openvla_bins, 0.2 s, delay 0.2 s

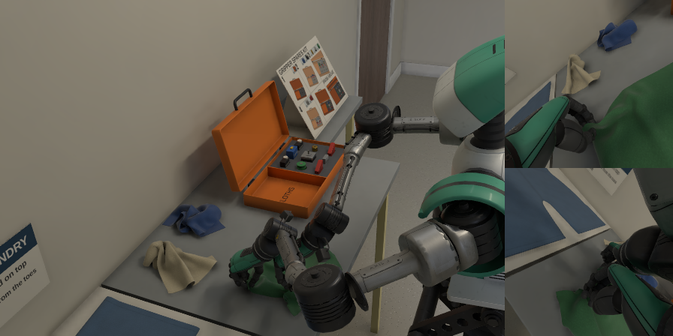R 98 293 1417, 11 85 51, -99 3 16, 0, tips 16 66 109, 22 48 120, 5 40 114, -10 41 66, -21 40 59. L -8 299 1484, 9 86 51, 93 11 -35, 0, tips 16 -42 122, 23 -56 124, 6 -56 124, -10 -43 56, -22 -42 51. Base. Camera 1838, -6 -86 -51

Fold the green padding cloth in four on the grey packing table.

136 129 125 126 110 111 70 127 128 128 128 128 128 128 127 128 128 128 128 128 128 128 128 128 128 128 128 128 0 128 128 128 128 128 128 128 128 128 128 128 128 128 128 128 128 128 128
